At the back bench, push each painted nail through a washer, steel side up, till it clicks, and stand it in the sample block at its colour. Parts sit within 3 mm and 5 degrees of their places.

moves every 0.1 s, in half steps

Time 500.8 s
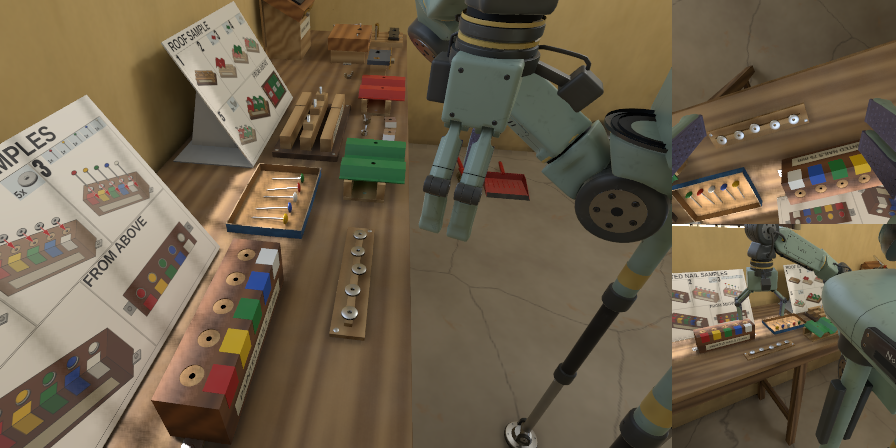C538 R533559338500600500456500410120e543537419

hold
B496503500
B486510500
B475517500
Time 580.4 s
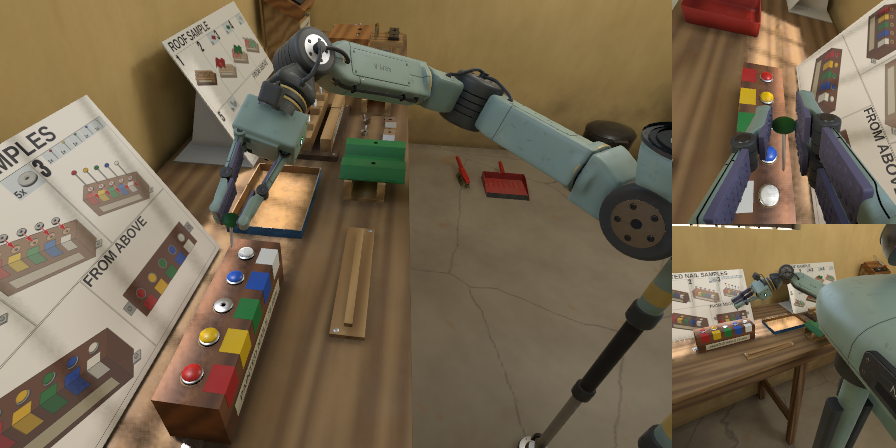C538 R470573348467545417406476525019e565573439

R486508433462540487500e520506513
R489510449464540487500e526486514
R493510465468536488500
R497510480475526492500
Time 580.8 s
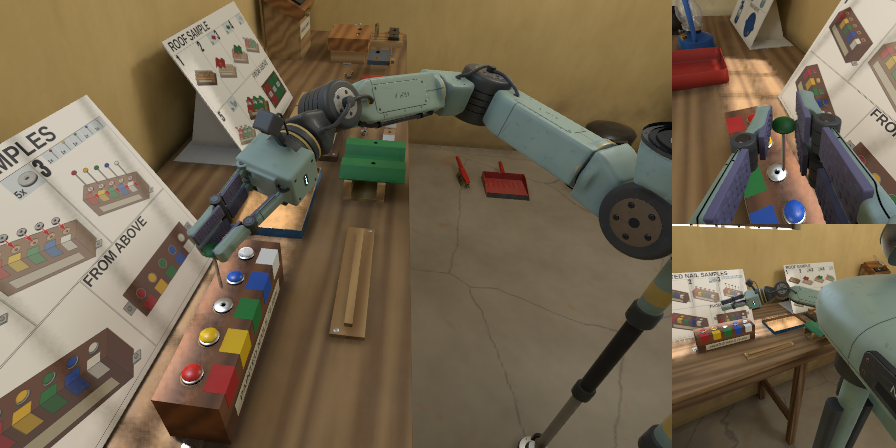C538 R467575337448528420416495553019e569571442

R499508492483518494500
hold
R500502500
R500502500500500500500
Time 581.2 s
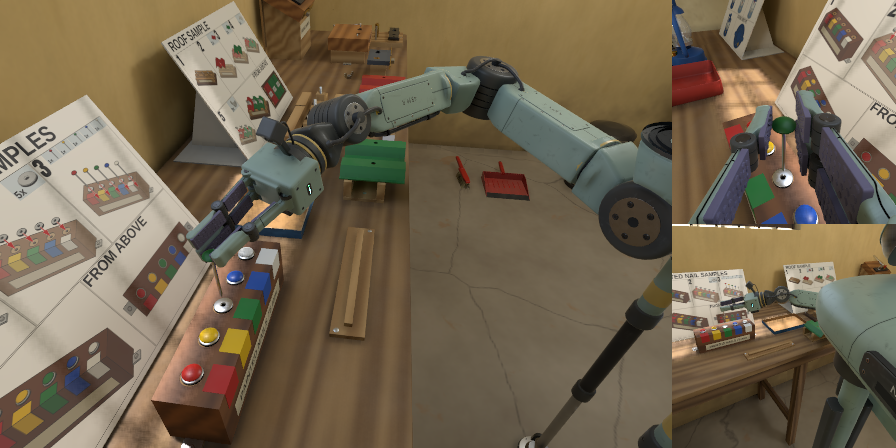C538 R467576337444525421419500558019e572568442

R500500500
R500500500
R500504500
R500510498
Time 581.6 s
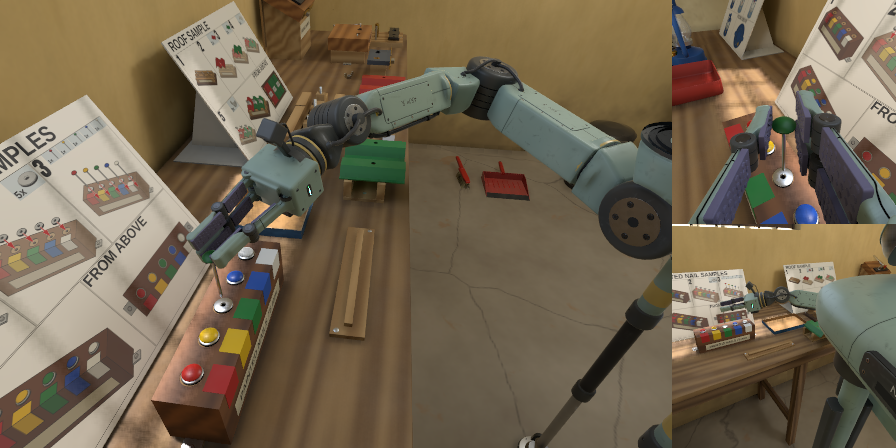C538 R467576337444525421419500558019e572568442

R500514498
R500520500
R500528500
R500534500
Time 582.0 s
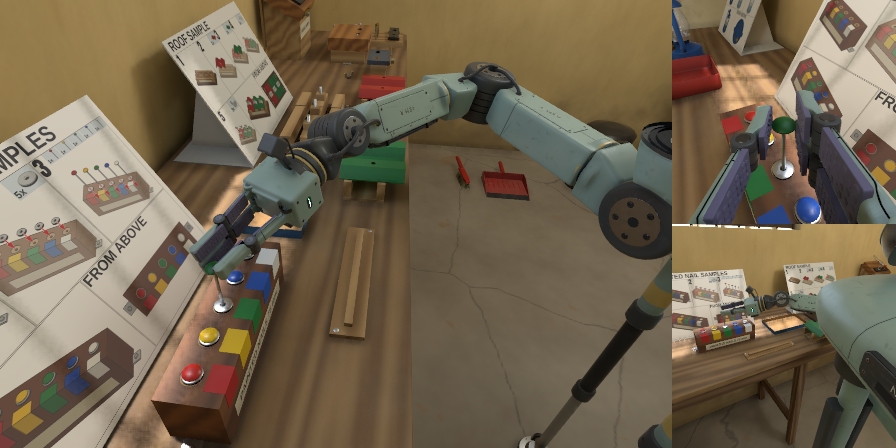C538 R467580337444525421419500558019e571571443

R502540500
R502546500
R500542500
R500530500
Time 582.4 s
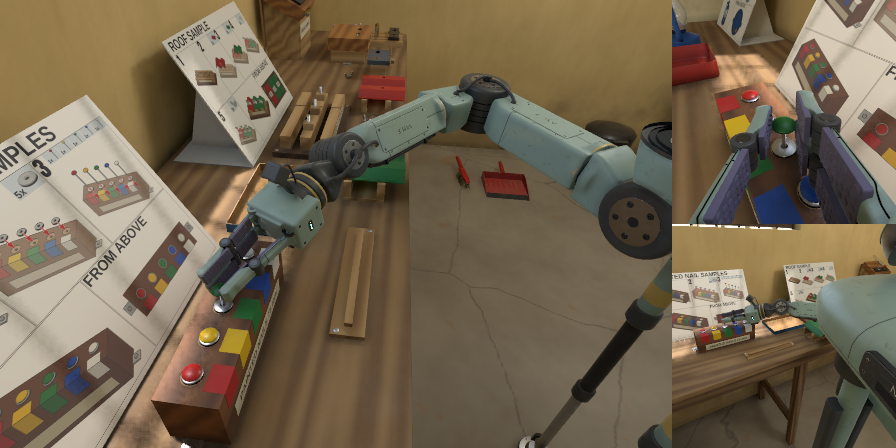C538 R467590336444525421419500558019e571576443

R500516500
hold
hold
hold
R500500500500500500510
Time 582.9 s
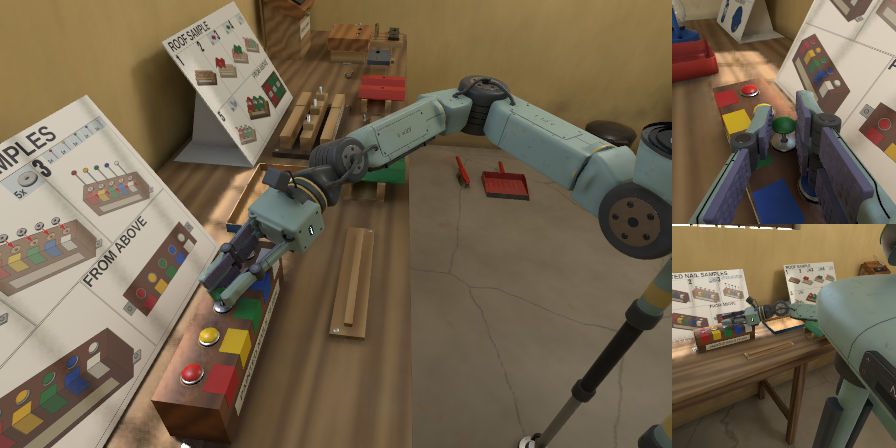C538 R467592336444525421419500558019e571577443

R500500500500500500506
hold
hold
R500494500504500497500
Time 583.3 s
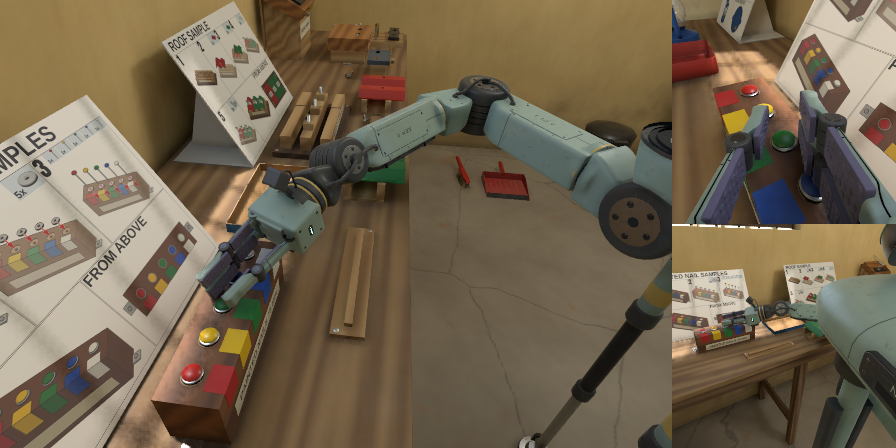C538 R467592336444525421419500558025e571577443

R500484500509500495500
R500478500513500492500
R500476500515500490500
R500480500511500490500
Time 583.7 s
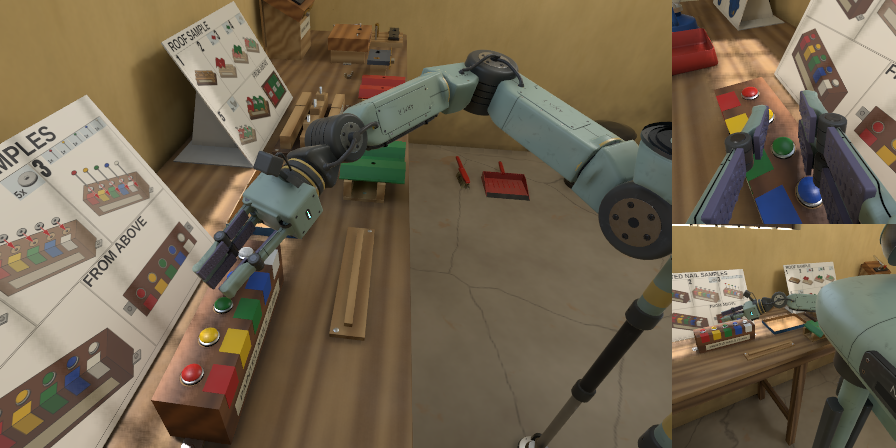C538 R467587336446536424419500558025e570565441

hold
hold
hold
hold
R500500498508500497475
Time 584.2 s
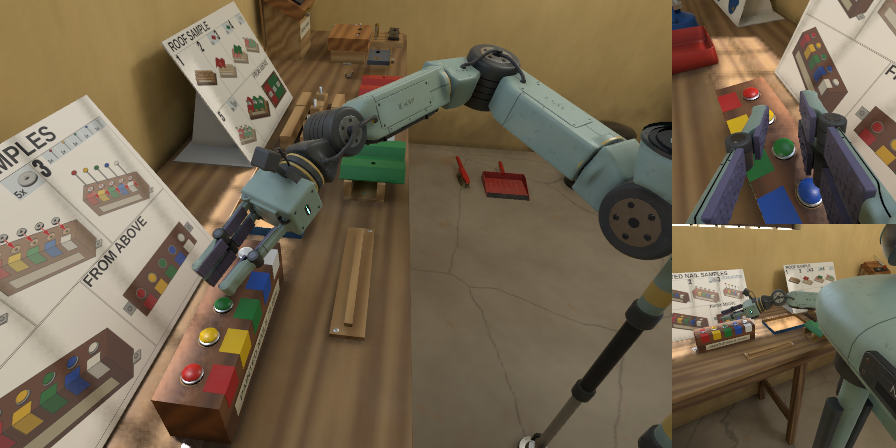C538 R467586337446537424419500558025e570563440

R499500494517500490500
R497500482527500480500
R494500473536500473500e461420439
R490500461542500470500e439446426
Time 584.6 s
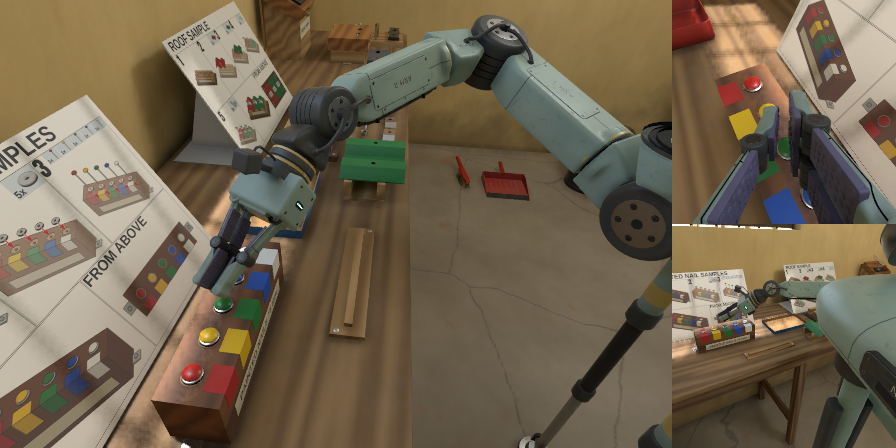C538 R467587333453558434418500558003e565548432

R487502453546500469500e423466412
R488502445548500467500e410482394
R487502441548502467500e404498378
R487506441548502467500e405512362
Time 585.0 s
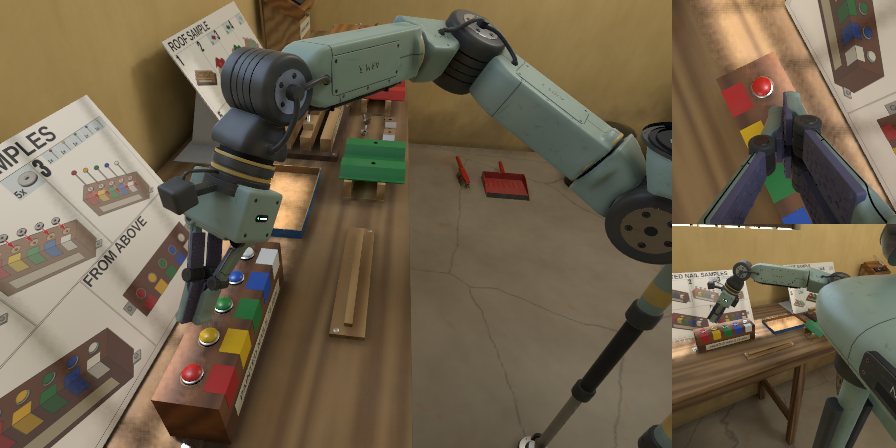C538 R464587322471586459419500558000e546545410

R488512445548500467500e414524349
R490518457546500469500e432530348
R493520469542500472500e453524353
R499518482533500477500e475514384
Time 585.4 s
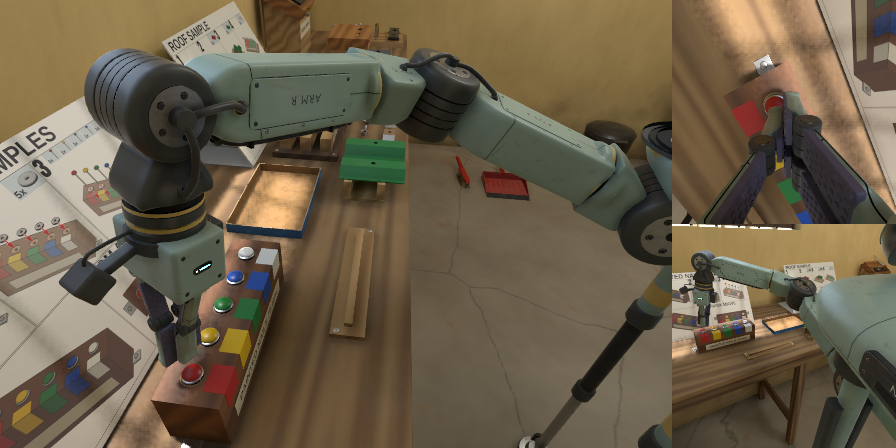C538 R462589312493599490419500558000e531550378

R501516490522500487500
R500522498511500494500
R498528500
R498528500
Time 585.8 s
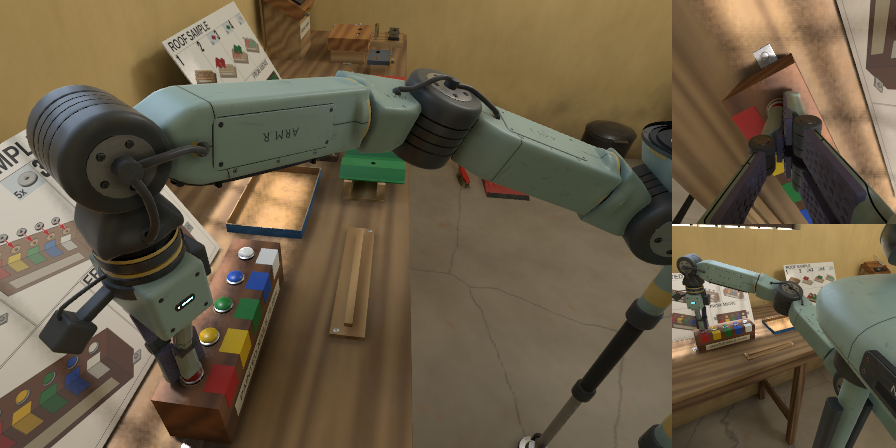C538 R462593311500600500419500558000e529552368

R498528500
R498532500
R498536500
R498538500
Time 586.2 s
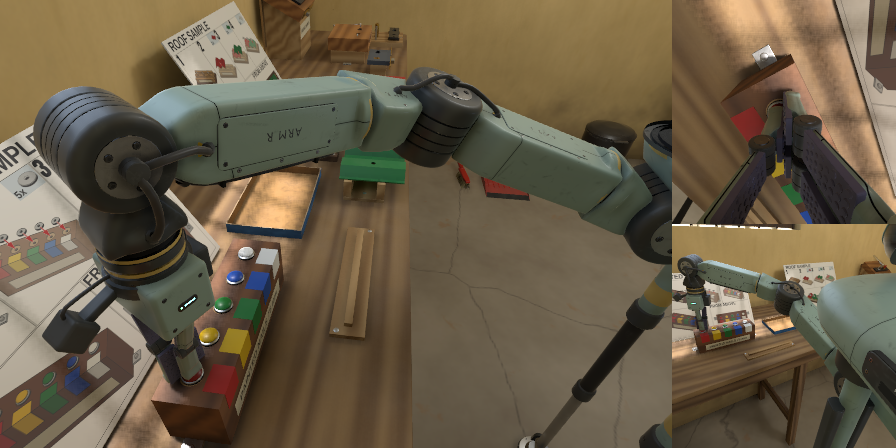C538 R462593311499600499419499558000e529552369

hold
hold
R498512500
R499490504
R501482522
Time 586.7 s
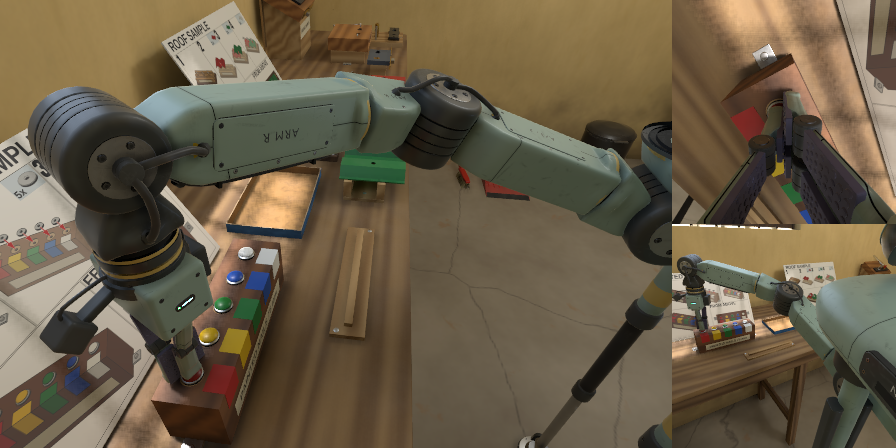C538 R462593312500600500419500558000e529551368

R506480544
R508494553
R505508550
R503518532
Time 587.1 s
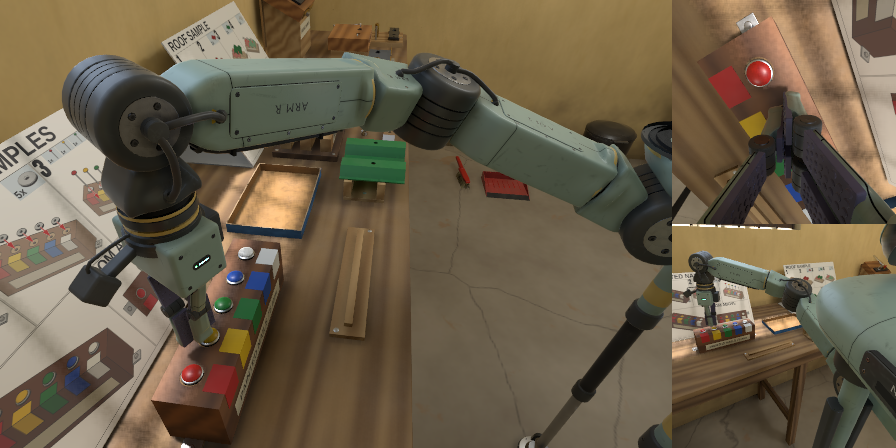C538 R463591322499600500419500558000e531550379

R501524510
R500526500
R500528500
R500532500
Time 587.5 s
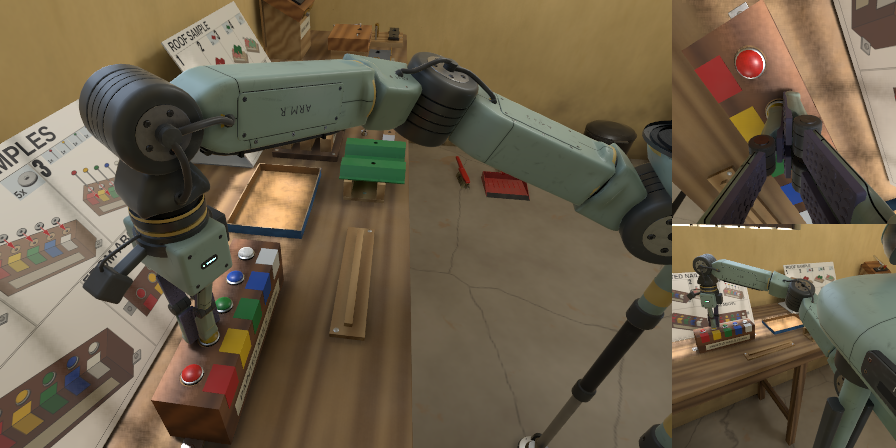C538 R463593323499600500419499558000e531551381

R500536500
R500538500
hold
hold
R500512500
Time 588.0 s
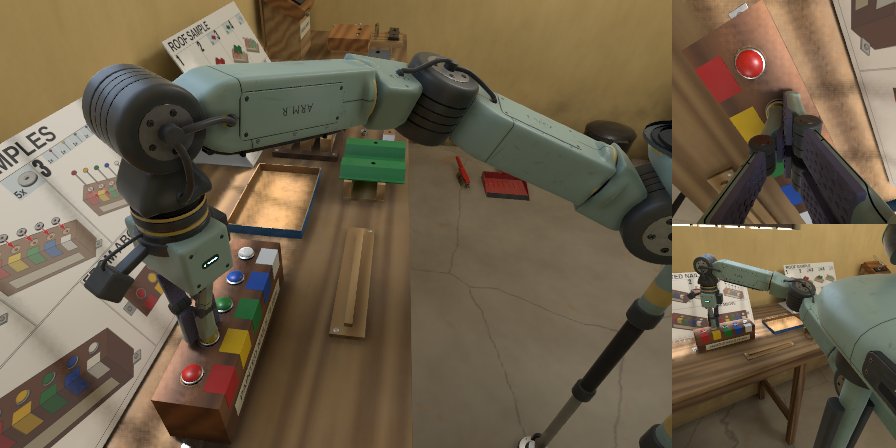C538 R463593323499600499419499558000e531551381

R500490502
R501482522
R506480544
R508494553
